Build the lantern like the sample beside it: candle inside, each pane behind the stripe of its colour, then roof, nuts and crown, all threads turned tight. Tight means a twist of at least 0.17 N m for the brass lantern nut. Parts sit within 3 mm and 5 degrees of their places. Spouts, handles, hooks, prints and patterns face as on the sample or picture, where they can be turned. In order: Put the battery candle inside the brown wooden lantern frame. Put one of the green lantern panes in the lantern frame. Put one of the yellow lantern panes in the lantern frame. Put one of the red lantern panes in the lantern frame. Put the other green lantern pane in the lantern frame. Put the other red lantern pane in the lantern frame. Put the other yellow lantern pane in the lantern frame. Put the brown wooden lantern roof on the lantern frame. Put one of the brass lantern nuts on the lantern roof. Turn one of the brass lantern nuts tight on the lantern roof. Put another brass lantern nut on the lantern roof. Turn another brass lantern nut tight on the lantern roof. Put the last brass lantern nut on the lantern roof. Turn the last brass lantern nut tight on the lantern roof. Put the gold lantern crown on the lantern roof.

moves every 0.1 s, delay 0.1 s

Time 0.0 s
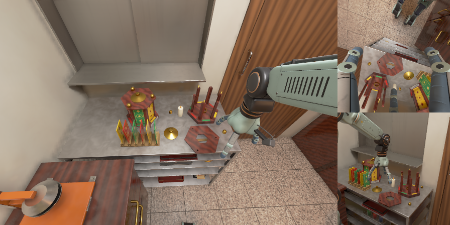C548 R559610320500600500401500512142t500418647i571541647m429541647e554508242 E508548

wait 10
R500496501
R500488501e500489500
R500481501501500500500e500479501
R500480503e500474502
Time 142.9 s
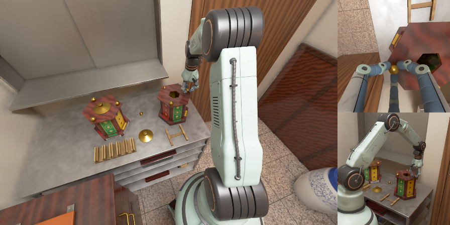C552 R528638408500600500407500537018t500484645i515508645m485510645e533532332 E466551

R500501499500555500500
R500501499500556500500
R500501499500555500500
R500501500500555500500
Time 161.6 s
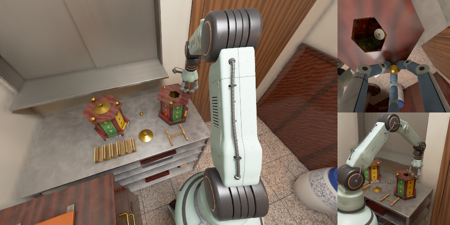C552 R528639408500600500580500560017t500484645i515508645m485509645e533533333 E466551

R501500500500525500500t500522487i472486481m527484480
R501500500501526500500
R500500501501526500500
R500500501500526500500
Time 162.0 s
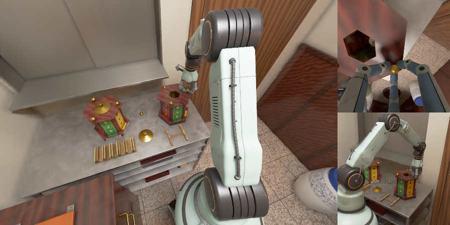C552 R528639408500600500595500530017t500484645i516508645m486509645e533532333 E466551

R501500501500526500500
R501500501500525500500
R501500501500525499500t501522487i471488481m525482481
R501500501500525499500
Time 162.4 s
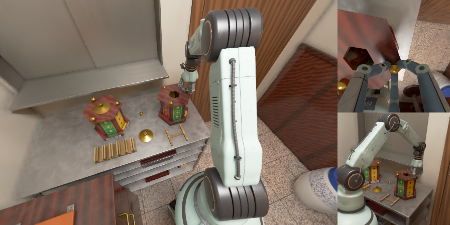C552 R528639408500600500599500488017t500484645i516507645m487510645e533532333 E466551

R501500501500525500500
R501500501500519500500
R500500500500497500500t501522487i470489481m523480481
hold
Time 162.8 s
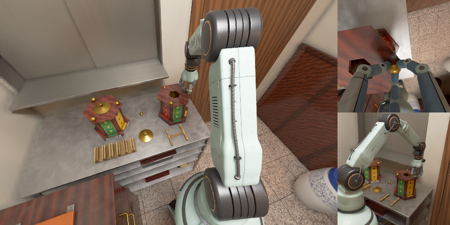C552 R528639408500600500592500460017t500484645i517506645m488511645e533533333 E466551

Rt501522487i469490481
hold
Rt501522487i469490480
Rt501522487
R501500500500504500500t501522487
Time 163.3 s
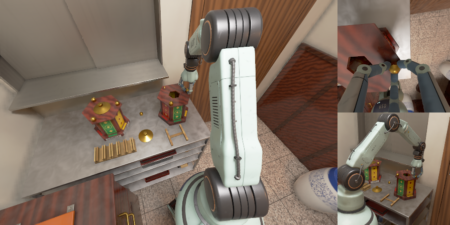C552 R527639408500600500595500468017t500484645i517507645m487509645e533532333 E466551

R501500500500508500500t501522487
Rt502522487m523480481
Rt502522487i469491481
Rt502522487
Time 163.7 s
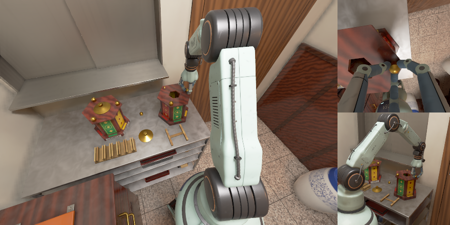C552 R527639408500600500593500462017t500484645i517507645m487509645e533532333 E466551

Rt502522487
Rt501518490i475490485m520485486
R501500500500497500500t501507497i489497496m508493496
R501500500500494500500t500499500i500501500m499500500
R501500501500495500500t500497500i502502500m498501500
R500499501t500496500i503502500m496502500
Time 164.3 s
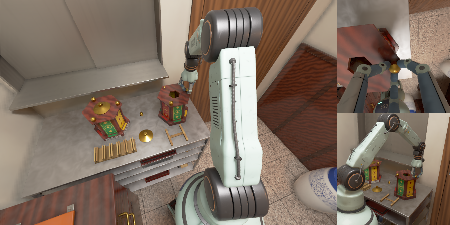C552 R528639408500600500594500466018t500483646i518507646m487509645e533532333 E466551

R499491501500498500500t500491500i507506500m492505500
R496481501500496500500t500491501i505505501m491505501
R485477502499486501500t500494501m494503501
R472478504499474503500
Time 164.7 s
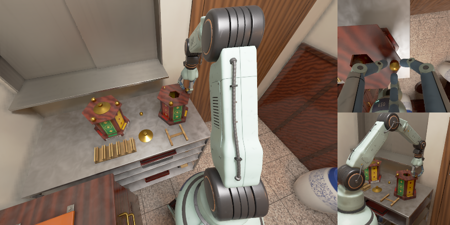C552 R527635408500600500596500471035t500474646i523512646m479513646e532531331 E466551

R463484505500466503500i500501500
R460490504501464502500
R458497502501464502500
R457503501501465501500
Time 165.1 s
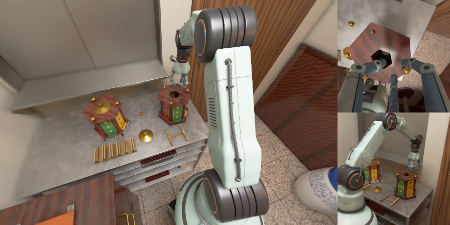C552 R512628410497600499599503517039t500472647i524514647m476514646e528531331 E466551

R459508500501466500500
R458511499501466500500
R459513498500468500500
R459514498500468500500
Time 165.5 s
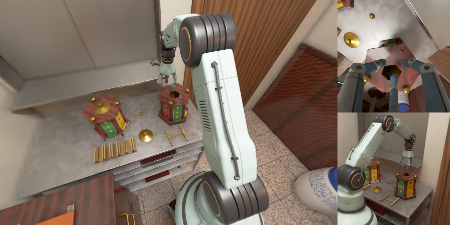C552 R494630409497600499577503564039t500472647i524514646m476514646e519535333 E466551

R460514498501468500500
R459514498501468500500
R461517497501468500500
R462521496500467500500
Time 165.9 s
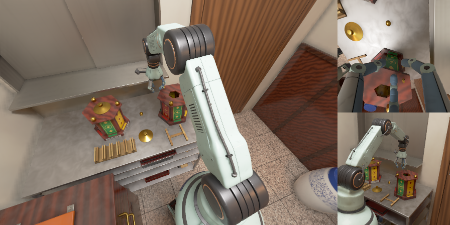C552 R476637408499600499538502592039t500472647i524514646m476514646e510542335 E466551

R466526495500468500500
R470530494501468500500
R476533492501469501500
R480536491500471501500
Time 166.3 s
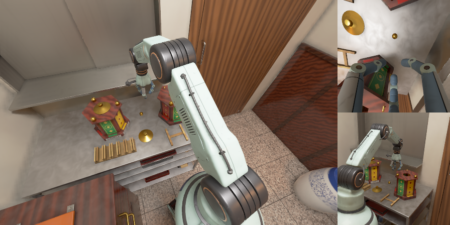C552 R461648406500600499490501599039t500472647i524514646m476514646e501551337 E466551

R484539491500473500500
R486539491501474500500
R487539490501475501500
R488538490500476501500
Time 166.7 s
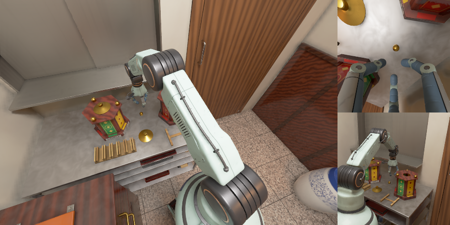C552 R454664402501600499450501586039t500472647i524514646m476514646e495559339 E466551

R492531494500483500500
R495522497501491500500
R498513498500496500500
hold
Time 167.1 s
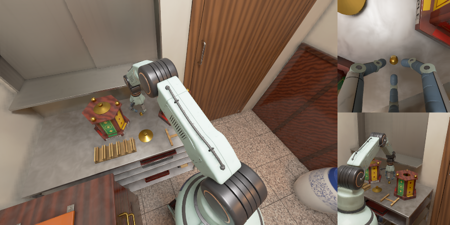C552 R450678399500600500429500570039t500472647i524514646m476514646e491566340 E466551

hold
hold
R500508500t500502499i498499499m502498499
R501515501t500506498i493496497m507496497
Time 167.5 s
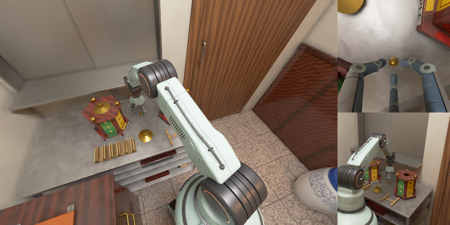C552 R450679399500600499428501569039t500472647i524514646m476514646e491567340 E466551

R501518501501500501500t500510500i491495500m508495500
R500514501t500502499i497498499m503498499
R500508500t500507497i490495496m510494496
Rt500503501i498499501m502499501
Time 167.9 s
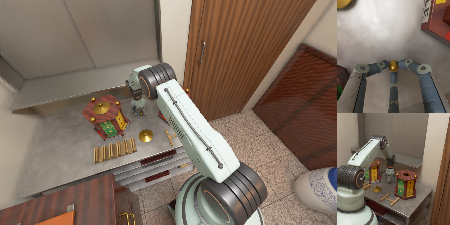C552 R450685399500600500428500569025t500479646i518510646m482510645e490571341 E466551

Rt500496502i503502502m497502502
R500500500t500501499i497498499m503498499
Rt500510495i486492493m514492493
Rt500517493i480489489m519488489
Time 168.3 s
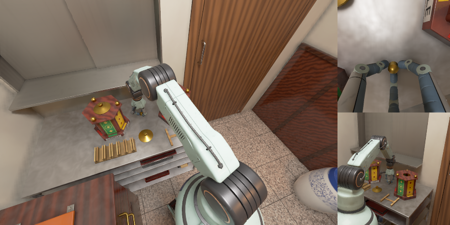C552 R450686399500600500428500569023t500479646i516510646m484510646e490572342 E466551

Rt500515494i483490490m517490490
Ri484490491
R500498500m516490491
R502491501500496500500
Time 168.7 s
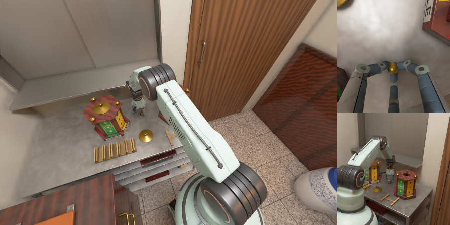C552 R450686399500600500428499569017t500481645i513508645m486508644e490572342 E466551

R505482502500491500500
R512474505500480500500
R518469508500470499500
R521466509500465499500
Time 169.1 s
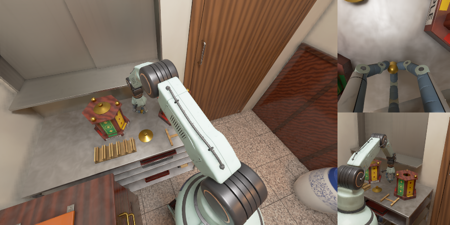C552 R452679400499600501418499557017t500481645i513508645m486508645e493566341 E466551

R522465510500462499500
R522464510500461499500
R523465510500461499500
R522465510500461499500
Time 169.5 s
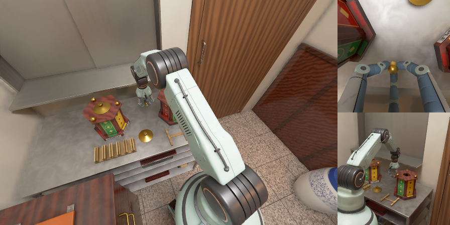C552 R462664405500600501400500505017t500481645i513508645m486508645e499556340 E466551

R522465511500462498500
R522465511500461498500
R522465510499461499500
R523466510499461499500
